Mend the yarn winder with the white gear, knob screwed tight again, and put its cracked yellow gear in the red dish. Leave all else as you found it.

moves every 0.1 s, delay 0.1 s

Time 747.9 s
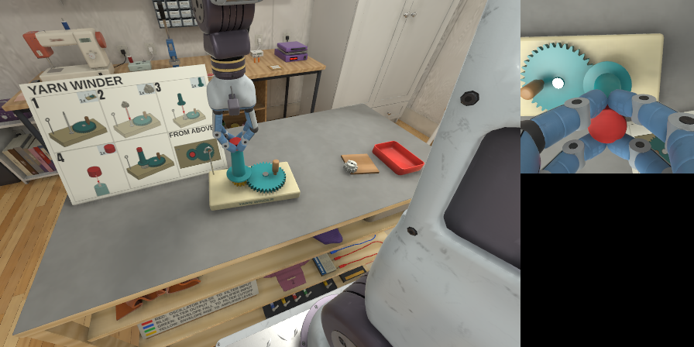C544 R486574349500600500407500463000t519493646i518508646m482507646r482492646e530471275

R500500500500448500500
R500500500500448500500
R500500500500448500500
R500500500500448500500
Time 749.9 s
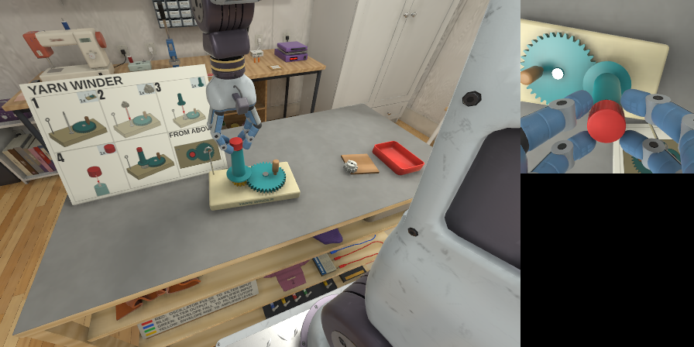C544 R486573349500600500401500483021t519482646i518519647m482518646r482482647e530471275

R500500500500554500500
R500500500500554500500
R500500500500555501500
R500500500500555501500
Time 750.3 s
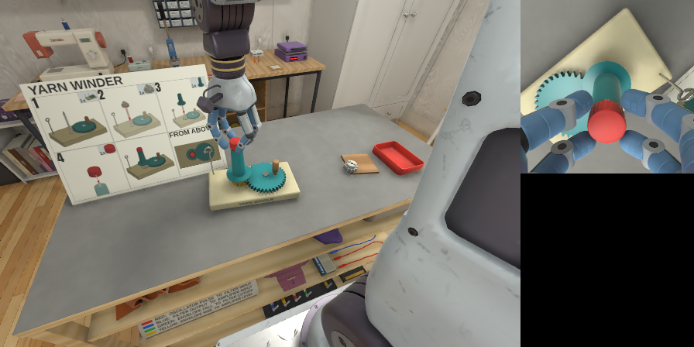C544 R486573349500600500420500560021t519482646i518519647m482518646r482482647e530471275

R501500500500554500500
R500500500500554500500
R500500500500555500500
R500500500500555500500
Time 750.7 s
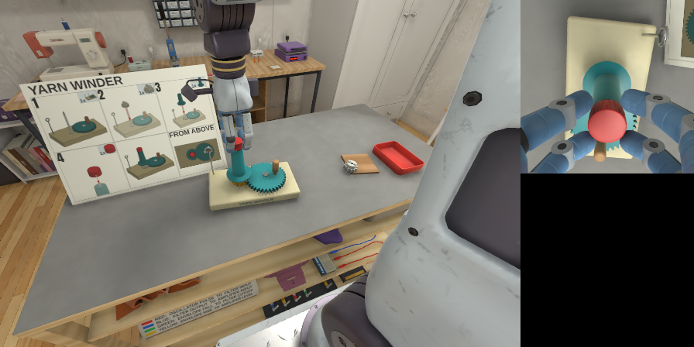C544 R486573349500600500489500599021t519482646i518519647m482518646r482482647e530471275

R500500500500554500500
R500500500500554501500
R500500500500555501500
R500500500500555500500
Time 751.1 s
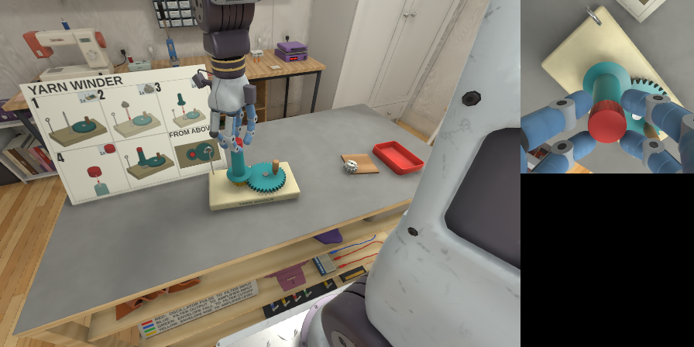C544 R486573349500600500573500569021t519482646i518519647m482518646r482482647e530471275

R500500500500554500500
R500500500500554500500
R500500500500555500500
R500500500500555500500t500501500i500497500m500499500r500503500
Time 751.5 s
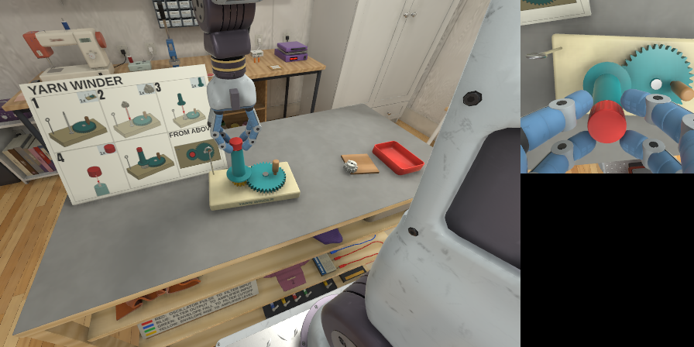C544 R486573349500600500600500504021t519482646i518519647m482518646r482482647e530471275

R500500500500554500500t500504500i500494500m500495500r500506500
R500500500500551500500
R500500500500536500500t500504500i500494499m500495500r500506499
R500500500500518500500t500504500i500495499m500495500
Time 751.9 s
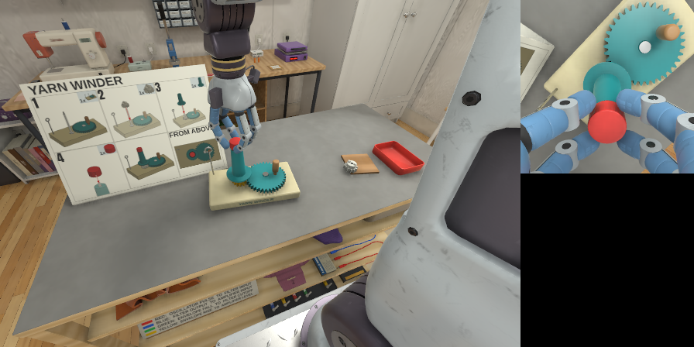C544 R486573349500600500572500431011t519486646i518513647m482513647r482488647e530471275

R500500500500507500500t500504500i500497500r500501500
Rt500503499i500494498m500495498r500507498
Rt500512494i500480490m500481490r500521490
Rt500515491i500475485m500476486r500526485
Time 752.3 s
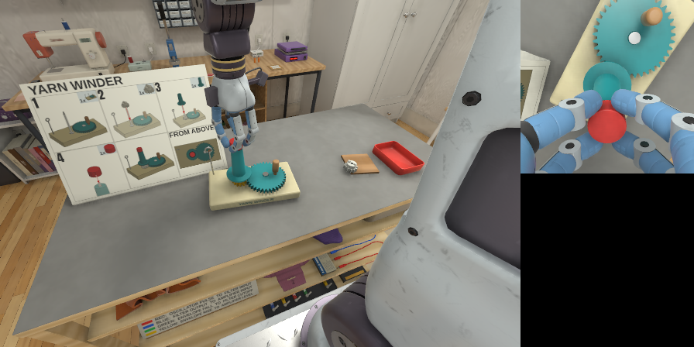C544 R486574349500600500568500426005t519489646i518511647m482510646r482489647e530471275

Ri500475486r500525485
R500498500500501500500t499513493m500479488r500522487
R500498501500498500500t499513493i500477487m500477487r500523486
R500498501500479500500r500524486
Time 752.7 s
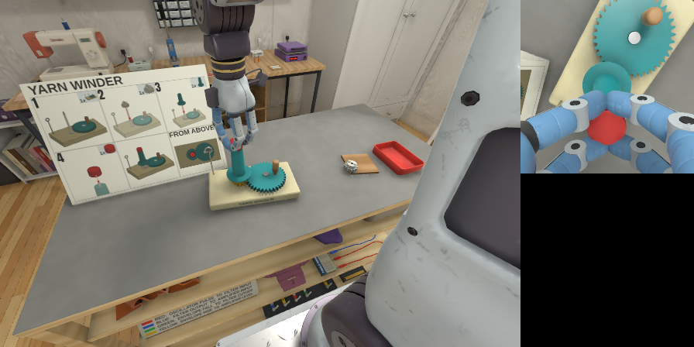C544 R486574349500600500568500426000t519493644i518506644m482506644r482494644e530471275

R500498500500459500500t499514492i500476486m500476485r500525485
R500498500500450500500t499516491i500473483m500473483r500529481
R499498501500447500500t499518490i500471481m500471481r500531479
R499498501500447500500t499519488i500470479m500470479r500532477
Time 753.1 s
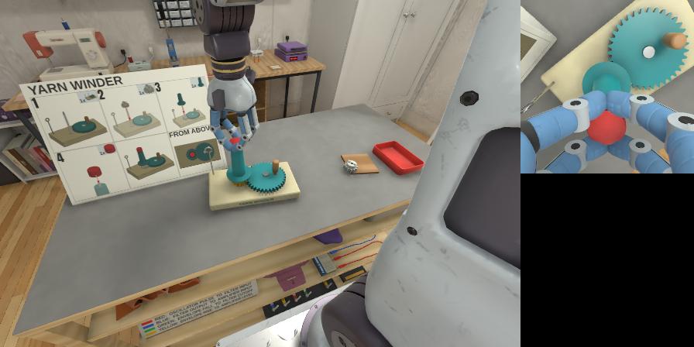C544 R486574349500600500599499487000t519494643i518505644m482505644r482497644e530471275

R499498500501448500500t499520488i500468478m500470479r500531479
R499498500501448501500t499519489i500469480m500471481r500529480
R499497500500447501500t499518490i500470481m500472482r500528481
R499498500500447500500t499517491i500471482m500473483r500527483
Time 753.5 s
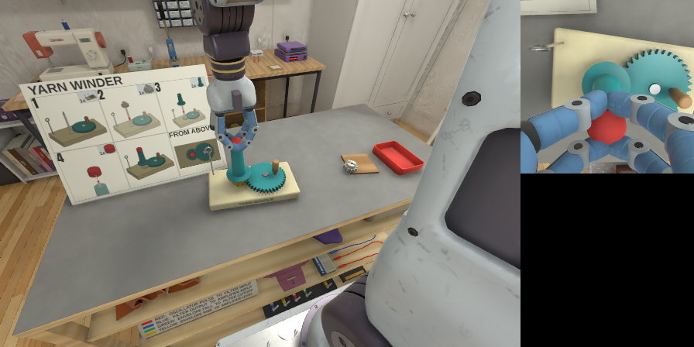C544 R486574349500600500585500553000t520495643i518506644m482504644r482497644e530471275

R499498500500447500500t499516491i500472483m500475484r500525484
R499498500500448500500t499514492i500474485m500477486r500523486
R499498500500448500500t499512494i500477487m500479488r500520488
R499498500500447500500t499511495i500479489m500482490r500518490
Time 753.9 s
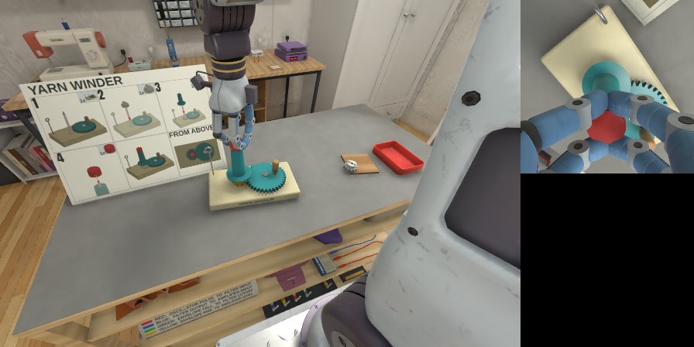C544 R486574349500600500523500597000t520495644i518506644m482504644r482497644e530471275

R499498500500447500500t499510495i500480490m500483491r500517491
R499498499500448500500t499509496i500482491m500485492r500515492
R499498499500451500500t499507497i500485493m500487494r500513494
R500498499500469500500t499506497i500487494m500490495r500510495
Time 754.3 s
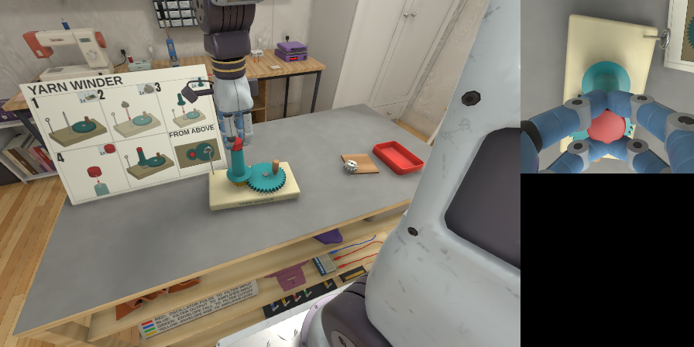C544 R486574349500600500448500585000t520494644i518506645m482504644r482496644e530471275

Rt499504498i500490495m500492496r500508496
R500499499t499502499i500493497m500495497r500505497
Rt499501500i500495498m500497499r500503499
R500499499500496500500t499500500i500496499m500498499r500502499
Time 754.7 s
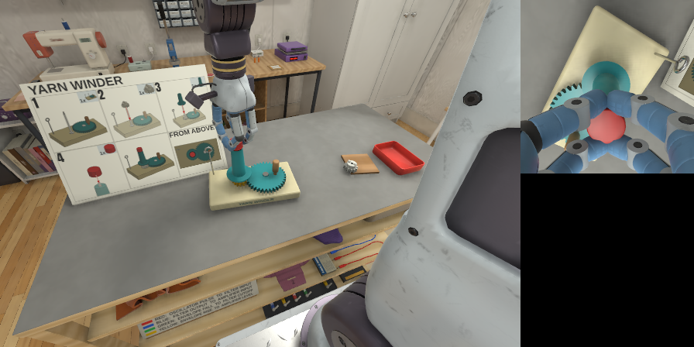C544 R486574349500600500433499574000t520493645i518507645m482505645r482495645e530471275

R500499499500478500500
R500499499500459499500t499500500i500497499m500499499r500502499
R500499499500450499500t499499501i500498499m500500499r500501500
R500499499500448500500m500501500
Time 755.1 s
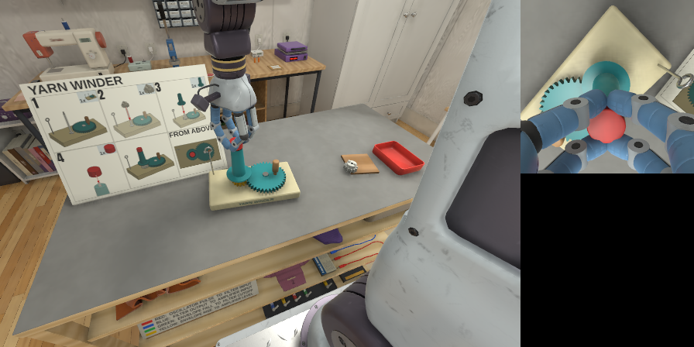C544 R486573349500600500409500541000t519493645i518508646m482506645r482494646e530471275

R500499500500447500500i500499500r500500499
R501500500500447499500r500499500
R500500500500448499500t499499501i500499500m500501501
R500499500500448500500
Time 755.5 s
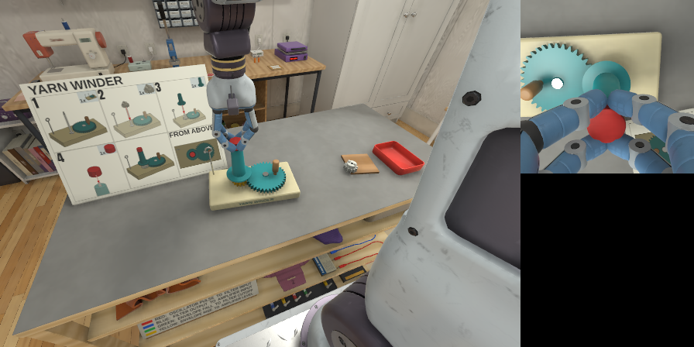C544 R486573349500600500410500456000t519493646i518509646m482506645r482493646e530471275

R500499500500447500500t499498500
R501500500500447500500t499499500i500499500m500501500
R500500500500447500500
R500500500501448500500m500501500
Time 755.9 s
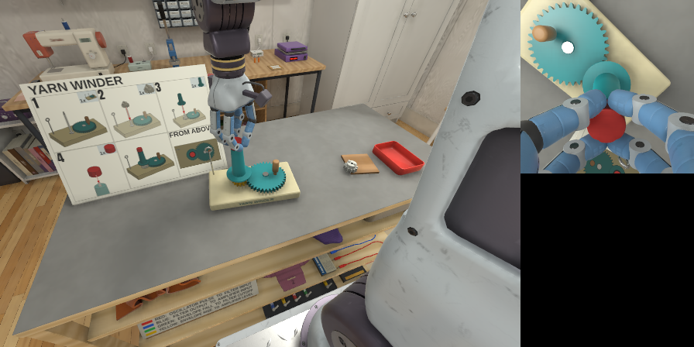C544 R486573349500600499459499409001t519492646i518509647m482507646r482492646e530471275

R500500500501448500500
R500500501500451500500r500499500
R500500501500470500500t499497501i500502500m500503501r500497501
R500500500500491500500t499493501i500506500m500507501r500493501
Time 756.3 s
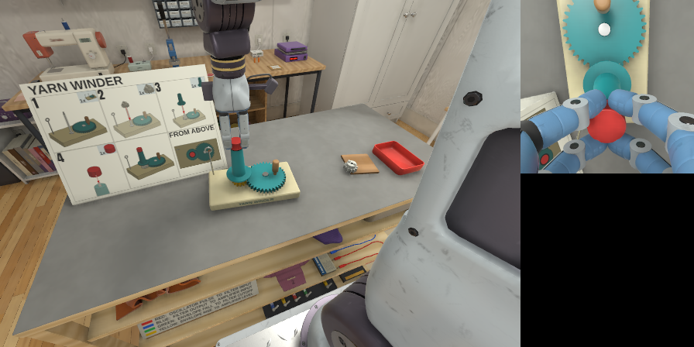C544 R486573349500600500530500405001t519492646i518509647m482508646r482492646e530471275

R500500500500503500500t499490501i500508500m500510501r500490501
R500500500500511500500t500491500i500508500m500510500r500491500
R500500500500529500500t500495500i500506500m500506500
R500500500500545500500i500503500
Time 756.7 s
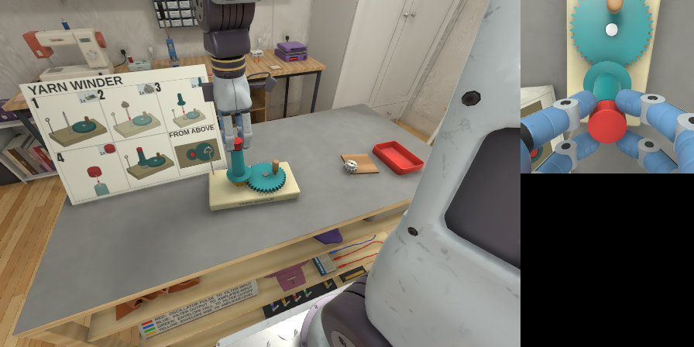C544 R486573349500600500520500402018t518482647i518517647m482517646r482483647e530471275

R500500500500553500500i500501500r500499500
R500500500500555500500t500501500
R500500500500555500500
R500500500500554500500
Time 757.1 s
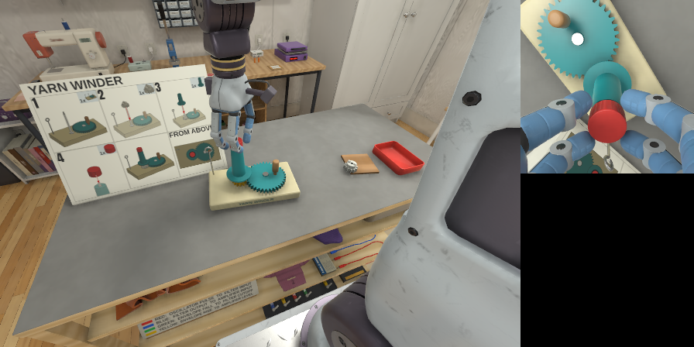C544 R486573349500600500437500423020t518482647i518518647m482518647r482482646e530471275

R500500500500554500500
R500500500500555500500
R500500500500555501500
R500500500500554501500
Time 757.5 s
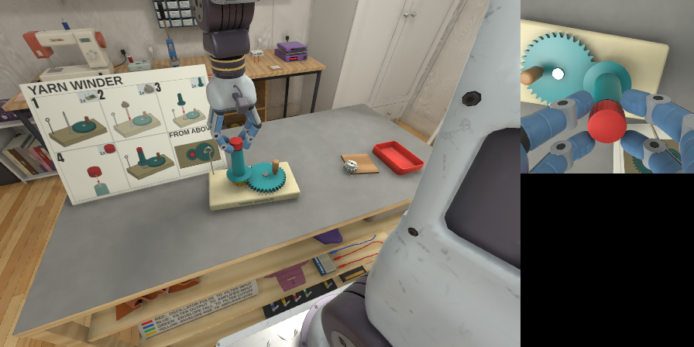C544 R486573349500600500401500483020t518482647i518518647m482518647r482482646e530471275

R500500500500554500500
R500500500500555500500
R500500500500555500500
R500500500500554501500
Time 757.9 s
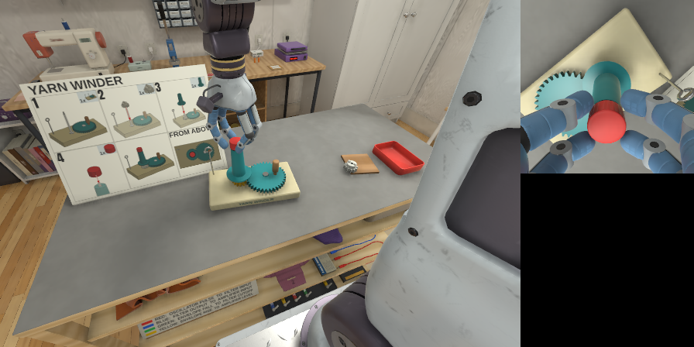C544 R486573349500600500420500560020t518482647i518518647m482518647r482482646e530471275

R500500500500554501500
R500499500500555500500
R500500500500555500500
R500500500500554500500
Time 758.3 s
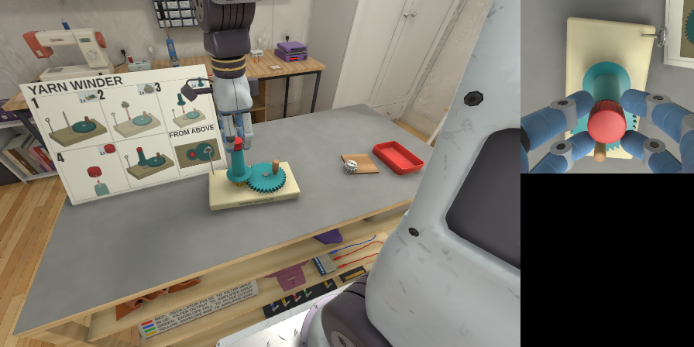C544 R486573349500600500490500599020t518482647i518518647m482518647r482482646e530471275

R500500500500554500500
R500500500500555501500
R500500500500555501500
R500500500500554500500
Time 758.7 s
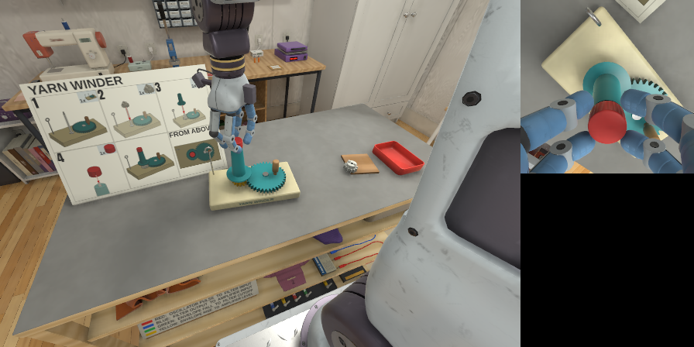C544 R486573349500600500566500576020t518482647i518518647m482518647r482482646e530471275

R500500500500554500500
R500500500500555500500
R500500500500555500500
R500500500500554500500t500502500i500498500m500498500r500501500
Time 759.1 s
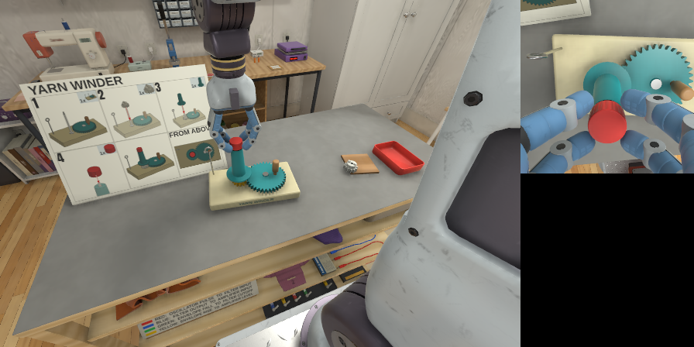C544 R486573349500600500600500504020t518482647i518518647m482518647r482482646e530471275

R500500500500554500500t500505500i500495500m500495500r500505500
R500500500500551500500
R500500500500536500500t500505500i500495500m500495500r500505500
R500500500500519500500t500504500i500495500m500495500r500505500
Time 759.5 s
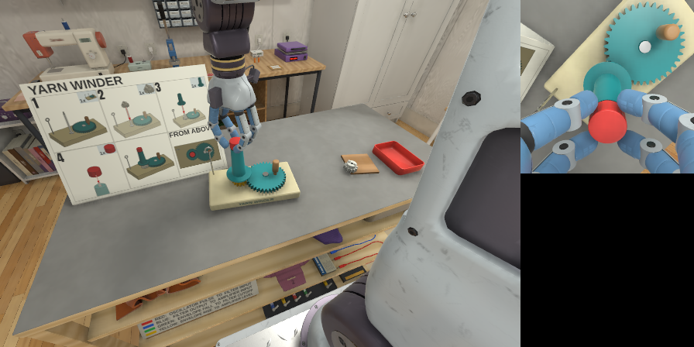C544 R486573349500600500575500434011t518487647i518514647m482514647r482486647e530471275

Rt500504499i500495498m500495498r500505498
Rt500515493i500479490m500479490r500521490
R500500500500500500500t500520490i500473485m500472485r500527485
Rt500518491i500475487m500475486r500524487
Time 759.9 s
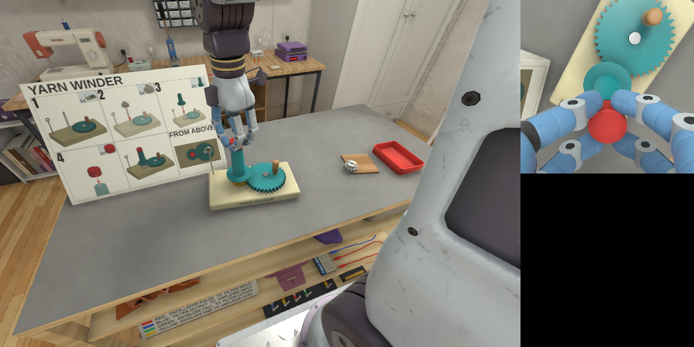C544 R486574349500600500568500427001t519492645i518509645m482509645r482491645e530471275

Rt499510494i500481490m500480490r500519490
R500498500500501500500t499506496i500486493m500487493r500514493
R500498500500498500500t499505497i500489495m500490495r500511495
R500498500500479500500t499505497i500490495m500491495r500510495
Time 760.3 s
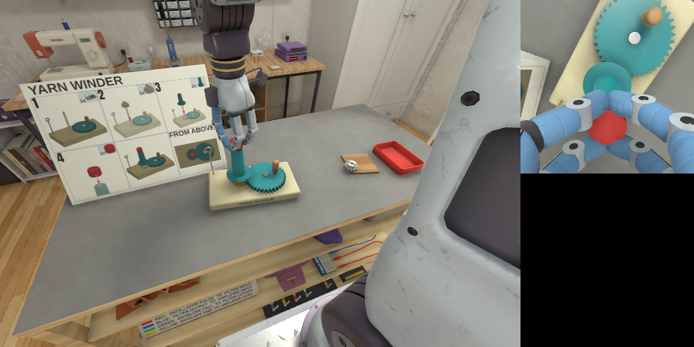C544 R486574349500600500568500426000t519494644i518507645m482506644r482493645e530471275

R500498500500459500500m500490495r500511495
R500499500500450500500i500489495
R500499500500448500500t499508496i500486493m500487493r500514493
R500498500500447500500t499510495i500483491m500484491r500517491
